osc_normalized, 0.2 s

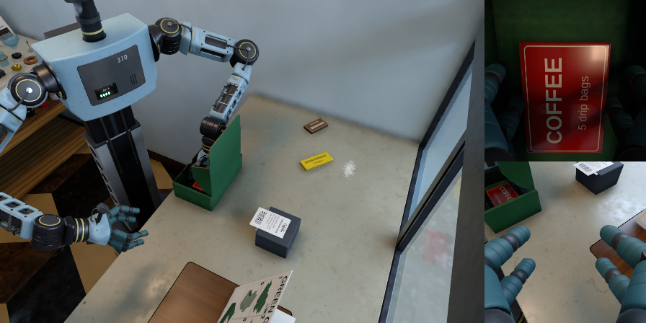R 488 -196 193, 23 84 -50, 97 -26 0, 64, tips 19 -40 131, 19 40 131, -19 40 131, -19 -40 131. L 373 132 27, 9 -26 -96, -93 -36 0, 110, tips 19 63 130, 19 -63 131, -19 -50 135, -19 49 135. Base. Camera 1074 -334 1024, -50 46 -73, 67 74 0

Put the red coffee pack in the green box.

[0.000, 0.000, 0.000, 0.000, 0.000, 0.000, -0.14, 0.000, 0.000, 0.000, 0.000, 0.000, 0.000, 0.000, 0.000, 0.000, 0.000, 0.000, 0.000, 0.000, 0.000, 0.000, 0.000, 0.000, 0.000, -0.88, 0.000, 0.000, 0.000, 0.000, 0.004, -0.001, 0.000, -0.073, -0.008, 0.000, 0.079, -0.008, 0.000, 0.000, 0.000]
